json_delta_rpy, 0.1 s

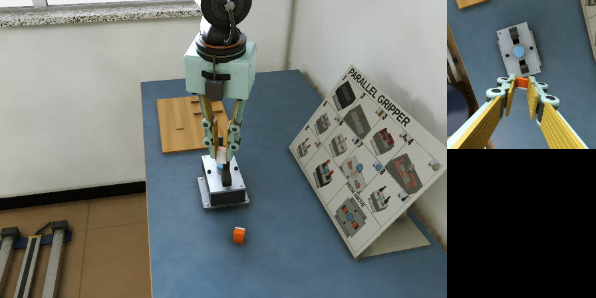R 766 155 198, 4 10 -99, 91 -42 -1, 22. Camera 628 -513 710, 16 78 -60, 98 -20 1

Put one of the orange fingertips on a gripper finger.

{"arm": {"position": {"x": 3.3, "y": 24.3, "z": 2.3}, "rotation": {"roll": 0.7, "pitch": -0.5, "yaw": 6.0}, "grip": 0.00}}
